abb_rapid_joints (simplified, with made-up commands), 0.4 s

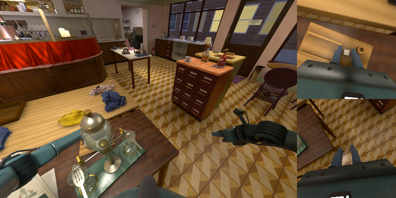R joints 15 88 -36 124 -124 42 33, 430 -348 998, 57 15 -81, 26 -97 0, 26. L joints 43 36 -64 62 -152 53 69, 587 364 791, 44 26 -86, 52 -86 0, 30. Torso joints 497. Base. Head 0 36. Camera 117 0 1440, 81 0 -59, 0 -100 0
T_ROB_R: MoveAbsJ [15.4,87.9,-36.4,124.5,-123.8,41.8,33.4], v10, fine, tool0;
T_ROB_R: g_MoveTo 25.7;
T_ROB_L: MoveAbsJ [42.7,36.4,-63.7,61.9,-151.9,53.4,68.9], v10, fine, tool0;
T_ROB_L: g_MoveTo 30.0;
Set_torso [496.6];
Set_base [0.0,0.0,0.0];
Set_head [0.0,36.0];

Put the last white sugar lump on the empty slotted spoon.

T_ROB_L: MoveAbsJ [42.9,36.2,-63.7,61.6,-151.5,53.9,68.5], v10, fine, tool0;
T_ROB_L: g_MoveTo 12.2;
